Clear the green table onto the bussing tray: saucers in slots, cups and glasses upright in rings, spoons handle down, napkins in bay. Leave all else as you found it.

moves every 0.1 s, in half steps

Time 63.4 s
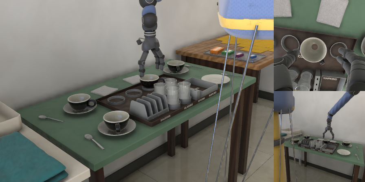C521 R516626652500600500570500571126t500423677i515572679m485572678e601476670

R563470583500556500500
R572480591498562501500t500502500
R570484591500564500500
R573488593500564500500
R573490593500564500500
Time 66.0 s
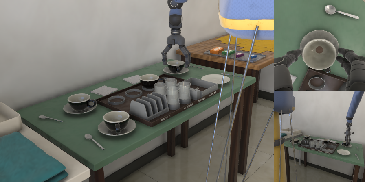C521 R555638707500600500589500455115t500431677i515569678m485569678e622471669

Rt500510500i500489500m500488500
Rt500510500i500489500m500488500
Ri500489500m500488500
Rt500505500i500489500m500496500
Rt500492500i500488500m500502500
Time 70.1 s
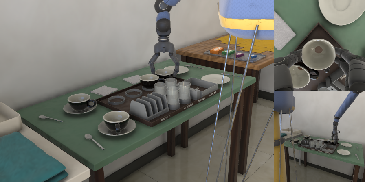C521 R534637666500600500599500488092t500439677i515552678m485554678e613475670

hold
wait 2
Rt500509500i500493500m500492500
R503494497t500503500i500498500m500498500
R501492497t500499500i500501500m500501500
R501488497t500498500i500502500m500502500
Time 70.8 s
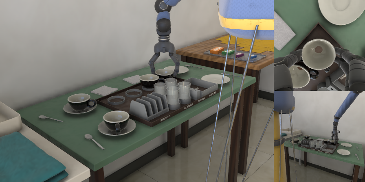C521 R535637666500600500599500488095t500437677i515554678m485556678e613475670

R501472497t500497500i500503500m500503500
R498454494t500496500i500505500m500505500
R480452481500508500500t500488500i500517500m500515500
R456458466500516500500t500488500i500518500m500515500
R428468445500522500500t500493500i500513500
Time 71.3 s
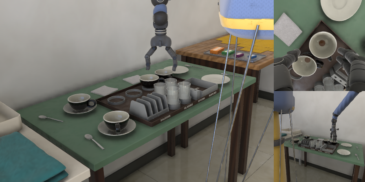C521 R528627661499600500598501480123t500425677i515571679m485571678e614472670

R410478432500528500500t500498500
R401484424500532500500
R401486424500532500500t500501500e405524498
R405486425500532500500
R404486425502532499500
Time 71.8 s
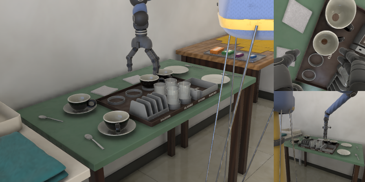C521 R502623641500600500588500452125t500426677i515573679m485573678e592479670

R404490425502532499500
R403492423500532500500
R403492423500534500500e396526476
R403492423500534500500e397526471
R401494424500532500500e398526467
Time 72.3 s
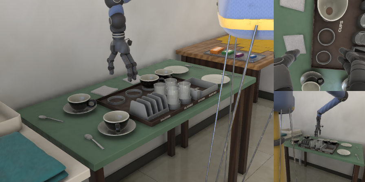C521 R474622621500600500568500427125t500426677i515573679m485573678e564486664

R403496423500532500500
R404496425500532500500
R403498423501532502500
R403500423503532501500
R405502425502532499500e402524440
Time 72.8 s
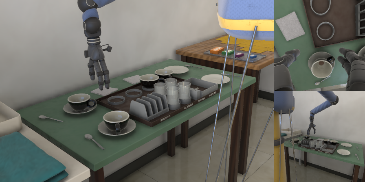C521 R447623601501600500543500410125t500426677i515573679m485573678e536494651

R405504425500532500500e407524437
R411508429501530502500e415526436
R435514445501522502500
R458514465501514502500
R483508484
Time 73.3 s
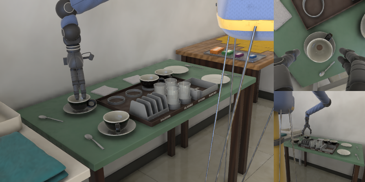C521 R429626587501600500523500403125t500426677i515573679m485573678e517500637

R496500493501502502500
hold
hold
R500518500t500504500i500497500m500496500
R500542500
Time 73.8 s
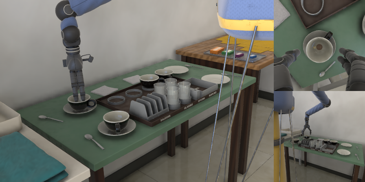C521 R429630587500600500523500403122t500427677i515572679m485571678e516501636

R502550499i500496500
R501542497501498502500i500499500
R503522497i500499500
R501504497t500502500i500498500m500496500
Rt500500499i500499500m500499500
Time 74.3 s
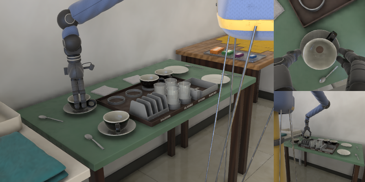C521 R428637587500600500523500403116t500430677i515569678m485568678e516506633

Rt500503500i500498500m500497500
Ri500497500m500496500
Rt500511500i500489500m500488500
Ri500489500m500488500
Rt500509500i500489500m500488500
Rt500505500i500489500m500501500
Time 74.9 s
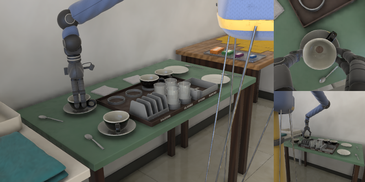C521 R428638587500600500523500403095t500440676i515558678m485557678e516506633

Rt500494500i500501500m500499500
Rt500499501i500499500m500496500
Rt500505501i500495500m500492500
R501494497t500510501i500491500m500490500
R501480497t500509500m500491500
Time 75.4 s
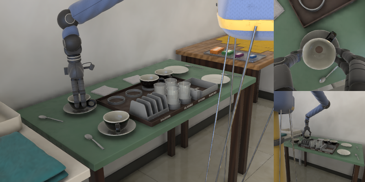C521 R429637587500600500523500403094t500439677i515555679m485555678e516506634

R504464499t500512499i500489499m500487499
R513450502t500513499
R530444510i500489499
R565452526
R593464538e570472558
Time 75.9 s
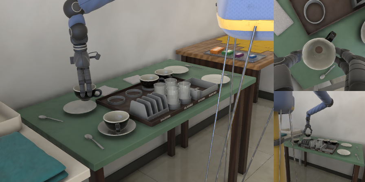C521 R439626591499600500523501403092t500439677i515555678m485554678e523500641

R611482547
R613494547499502498500
R610514545
R598526541
R570536529
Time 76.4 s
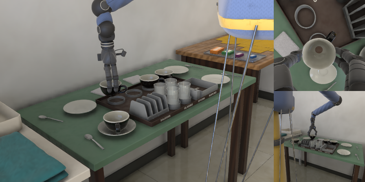C521 R467629604500600500522500403092t500439677i515555678m485554678e548497656

R538536513
R513520502
R506504498
hold
hold
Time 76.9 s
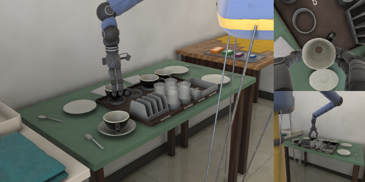C521 R470633605500600500522500403092t500439677i515555678m485554678e552499657

hold
hold
R500498500
R500502500
R500504500
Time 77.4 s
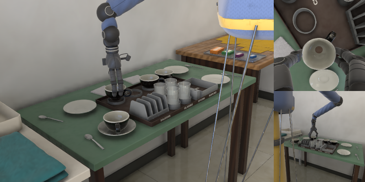C521 R470634605500600500522500403092t500439677i515555678m485554678e552499657

R499504498
R501504497
R501506497
R501506497
R501506497
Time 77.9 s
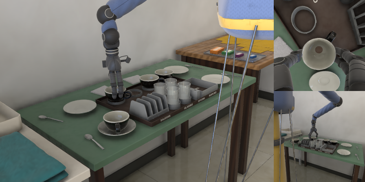C521 R469637605500600500522500403092t500439677i515555678m485554678e551501656

R501506497
R501506497
R501494497
hold
hold
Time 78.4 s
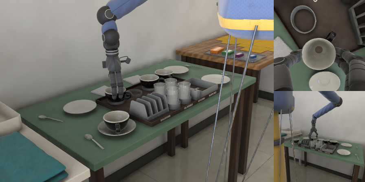C521 R469637605500600500522500403092t500439676i515554678m485554678e551501656

hold
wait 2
Rt500510500i500492500m500491500
Rt500504500i500497500m500497500
R501494497t500499500i500501500m500501500
R501490497t500498500i500502500m500502500
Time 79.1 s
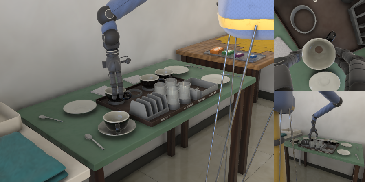C521 R469637605500600500522500403094t500438676i515555678m485555678e551501656

R501472497t500497500i500503500m500503500
R502456493500498500500t500496500i500504500m500504500
R503450476500490500500t500488500i500513500m500514500
R504452453502480499500t500486500i500516500m500517500
R502460420502468499500t500492500i500512500m500513500
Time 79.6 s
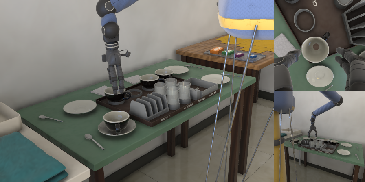C521 R470627600499600500530501405119t500426677i515567679m485568678e551497657

R503470394499458498500e449502478
R504480384499452498500m500501500e439506471
R506486383499452498500t500501500e437510467
R508490383499452498500t500501500e436516461
R508492383500452500500e431518454
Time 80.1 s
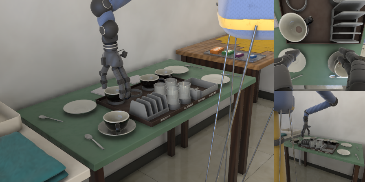C521 R471623570500600500567500426125t500425677i515572679m485573678e534499648

R505494379500452500500e428518449
R505498381500452500500e411492444
R504506386500452500500e410490438
R505510394499456498500e426508437
R506516419499468498500e454520452
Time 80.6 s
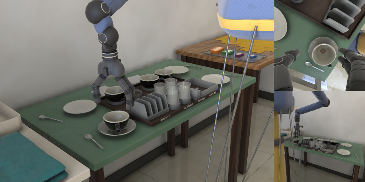C521 R472624540500600501593500463125t500425677i515572679m485573678e511501632

R506518450500480500500
R503512476
R501502491498498501500
hold
hold
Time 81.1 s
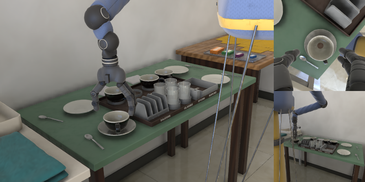C521 R473627533500600500596500472125t500425677i515572679m485573678e507503627

R505518503t500504500i500497500m500496500
R509540508500502500500t500503500i500499500m500499500
R508548506t500507501i500496501m500496501
R504544501500500500500t500500501i500500499m500499500
R504526499t500504501i500496500m500496500
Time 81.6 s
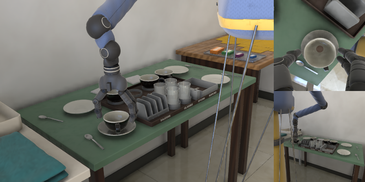C521 R474636534500600500596500471117t500430677i515570679m485570679e510509627

Rt500499499i500499499m500499499
Rt500503500i500498500m500498500
Rt500498499i500501500m500501500
Rt500502500i500496500m500496500
Rt500510500i500488500m500489500
Rt500511500
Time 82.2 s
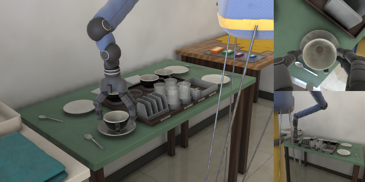C521 R474637534500600500596500471109t500433677i515564678m485565678e510510627

Rt500510500i500488500m500488500
Ri500488500m500488500
Rt500494500i500499500m500499500
Rt500500501i500498500m500498500
R499498498t500508500i500496500m500496500
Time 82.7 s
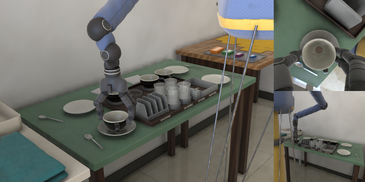C521 R474637534500600500596500471097t500436677i515555678m485556678e510510627

R499496498t500510500i500492500m500492500
R501482497t500513499i500487499m500487499
R501466497i500486499m500486499
R503452503
R505440515i500488499m500488499
